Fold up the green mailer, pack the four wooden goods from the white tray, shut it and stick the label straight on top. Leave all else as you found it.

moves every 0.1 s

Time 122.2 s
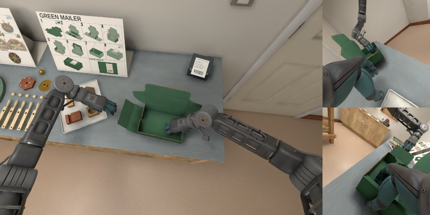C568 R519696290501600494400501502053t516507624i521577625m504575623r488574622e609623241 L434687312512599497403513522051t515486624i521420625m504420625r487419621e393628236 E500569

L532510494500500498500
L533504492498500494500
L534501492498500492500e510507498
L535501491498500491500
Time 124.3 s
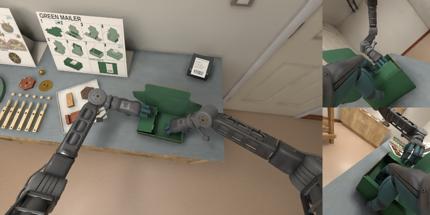C568 R519697290501600494400501502053t516507624i521577624m504575623r488574622e609623241 L479683306547588506413545520053t515486624i521419625m504417625r487419621e409640228 E500569

L503508501518493508500m500502500
L502508502517495509500
L502508501516495510500
L501507502516496511500
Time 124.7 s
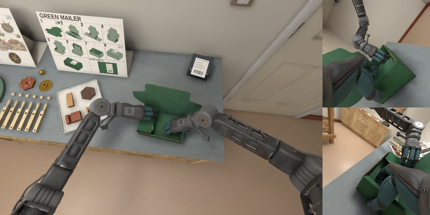C568 R519697290501600494400501502053t516507624i521577625m504575623r488574622e609623241 L480686308535589531407529521053t515486624i521418625m504419625r487419621e407642220 E500569

L501506501515497511500i500502500
L500504501510498508500
Li500503501
hold
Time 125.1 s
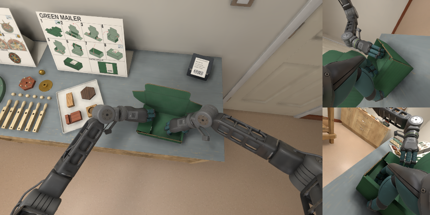C568 R519697290501600494400501502053t516507624i521577624m504575623r488574622e609623241 L480688309524586545404515521052t515486624i521419625m504419625r487419621e406642217 E500569

hold
hold
hold
Lt500499500i500502499m500501500r500501500
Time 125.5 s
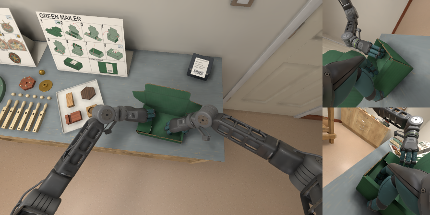C568 R519697290501600494400501502053t516507624i521577624m504575623r488574622e609623241 L480688309524586544404516521052t515486624i521420626m504419625r487419621e406642217 E500569

L499504500503500502500t500495500i500501499m500505500r500505500
L499507501506499504500
L499510501507499505500t500495500m500505500r500505500
L498510501507500505500t500496500m500505500r500505500
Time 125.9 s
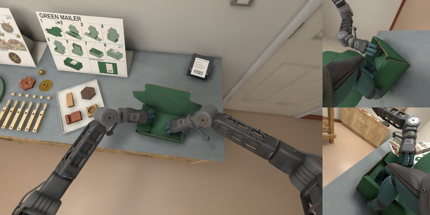C568 R519697290501600494400501502053t516507624i521577624m504575623r488574622e609623241 L480691310519584551403509522044t515481624i521420625m504425625r487425621e406642215 E500569

L498510501505500504500t500496500m500505500r500505500
L498509501504500504500t500496500i500500501m500505500r500505500
L498508501504500505500t500496500m500499500r500505500
L497507500504500507500t500496500m500499500r500505500
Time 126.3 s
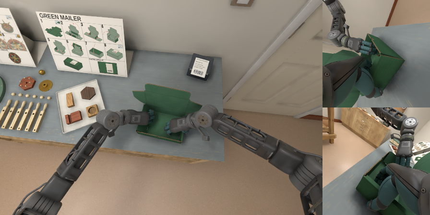C568 R519697290501600494400501502053t516507624i521577624m504575623r488574622e609623241 L479694310514581556403501522038t515477624i521420626m504427625r487431621e406643214 E500569

L497505500503499506500t500496500r500505500
L496504500501499505500t500496500i500500499r500505500
L496503500500500503500t500496500r500505500
L496501501t500496500r500499500
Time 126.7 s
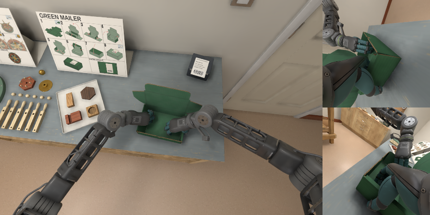C568 R519697290501600494400501502053t516507624i521577625m504575623r488574622e609623241 L478695310509581558403495522034t515472624i521420625m504426625r487435622e406643214 E500569

Lt500496500
L496500500501500500500t500496500
L496499500505500498500
L496498500509500497500t500497500
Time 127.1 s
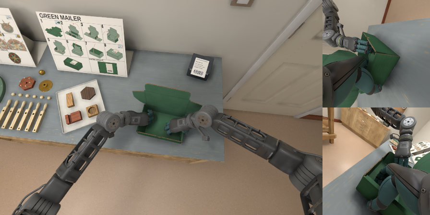C568 R519697290501600494400501502053t516508624i521577624m504575623r488574622e609623241 L478695311510578561403496522031t516468624i521420625m504425626r487432622e405642213 E500569

L497497499513501499500t499497500
L499496500516501501500t499497500
L500497499516501502500t500497500
L499499499514501502500t500497500
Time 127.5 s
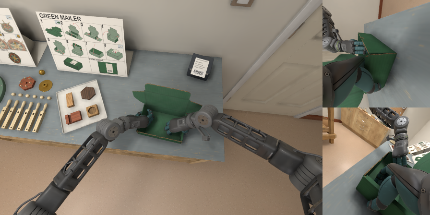C568 R519697290501600494400501502053t516507624i521577624m504575623r488574622e609623241 L478693311510564576403490522027t515465624i521419625m504426626r487433622e404642208 E500569

L499499499509501502500t500496500
Li500500501
L499500500t500496498i500503500m500502499r500495500
Lt502483492i500512499m500506498
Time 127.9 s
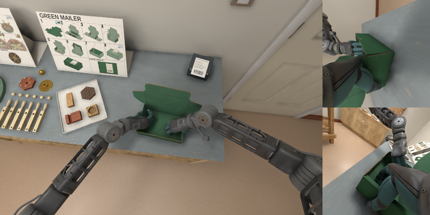C568 R519697290501600494400501502053t516507624i521577624m504575623r488574622e609623241 L477693311510560579403488522025t515463624i521418625m504427625r487431622e403642206 E500569

Lt500501499i500507500m500506500r500503500
Lt499516501i501507502m500507502
Lt498524502m500507502
Lt498521501i501504501m500507501
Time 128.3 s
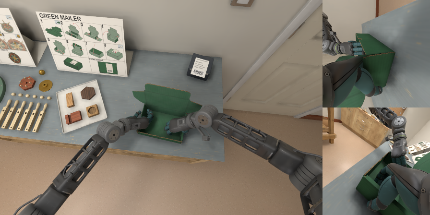C568 R519697290501600494400501502053t516507624i521577625m504575623r488574622e609623241 L478692311510560579403488522033t514478625i522426627m504433627r487435622e403642206 E500569

Lt500502501i501504500m500510499
Lt501491500i500504500m500510497
Lt501488500m500509496
Li500504500m500504496
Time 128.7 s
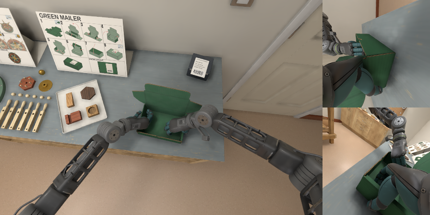C568 R519697290501600494400501502053t516508624i521577625m504575623r488574622e609623241 L478693311511560579403488522024t515472625i522429627m503437627r487435622e403642206 E500569

Li501504500m501500497
Lt500498500i501504500m501497498
Lm501497498
Lm501498499
Lm500500501
Li498501499
Li498513498
